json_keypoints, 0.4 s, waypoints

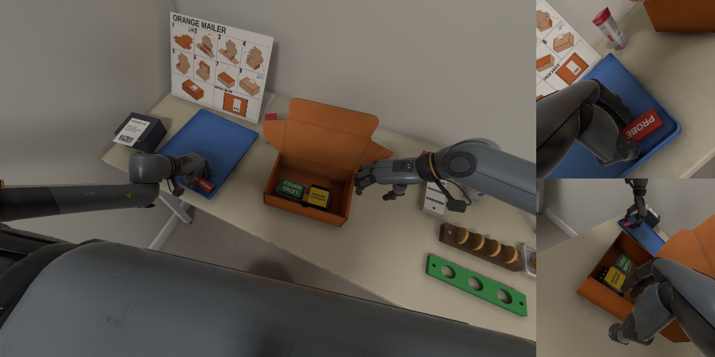R 432 -208 134, 0 0 -100, 16 99 0, 52, tips 16 13 124, 27 81 125, 6 82 125, -16 81 121. L 430 309 21, 0 0 -100, -92 40 0, 26, tips 16 -18 123, 25 -60 125, 6 -60 125, -13 -42 58. Base. Camera 115 14 670, 49 10 -87, 21 -98 0
{"right": {"points": [431.5, -207.7, 254.0, 426.5, -243.7, 134.1, 437.7, -172.4, 133.9], "thumb": [16.5, 12.6, 123.6], "index": [26.7, 81.1, 124.9], "middle": [5.6, 81.5, 124.9], "ring": [-15.7, 81.1, 120.8]}, "left": {"points": [429.6, 309.5, 140.6, 408.8, 318.1, 20.5, 451.0, 299.9, 20.6], "thumb": [16.3, -18.0, 123.4], "index": [24.7, -60.5, 125.0], "middle": [5.6, -60.2, 125.0], "ring": [-13.5, -42.0, 57.9]}, "base": [0.0, 0.0, 0.000]}

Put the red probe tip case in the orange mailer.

{"right": {"points": [431.6, -207.7, 254.0, 426.5, -243.7, 134.1, 437.7, -172.4, 133.9], "thumb": [16.6, 12.9, 123.5], "index": [26.9, 81.2, 124.9], "middle": [5.6, 81.8, 124.8], "ring": [-15.9, 81.3, 120.9]}, "left": {"points": [429.5, 309.7, 148.1, 415.4, 315.6, 28.0, 444.0, 303.3, 28.1], "thumb": [16.9, -26.8, 122.3], "index": [24.7, -55.6, 123.7], "middle": [5.6, -56.4, 123.6], "ring": [-13.3, -42.2, 58.6]}}
